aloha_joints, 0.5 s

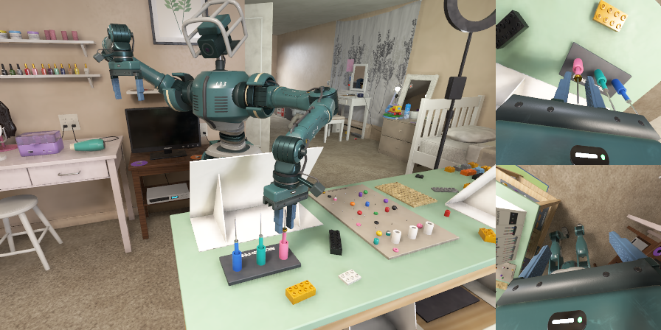R joints 138 43 -107 106 -53 97 -120, 377 -177 404, 0 0 -100, 0 -100 0, 110. L joints 94 63 -110 71 98 -75 -112, 499 485 114, 0 0 -100, 88 -48 0, 28. Torso joints 396. Base. Camera 1072 675 504, -83 -43 -35, -46 89 -1
[1.645, 1.099, -1.924, 1.231, 1.703, -1.309, -1.961, 0.25, 2.403, 0.752, -1.872, 1.856, -0.924, 1.690, -2.091, 1.00, 0.396, 0.000, 0.000, 0.000]

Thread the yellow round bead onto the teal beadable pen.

[1.761, 1.112, -1.955, 1.255, 1.720, -1.392, -1.956, 0.25, 2.404, 0.752, -1.872, 1.856, -0.924, 1.690, -2.091, 1.00, 0.396, 0.000, 0.000, 0.000]
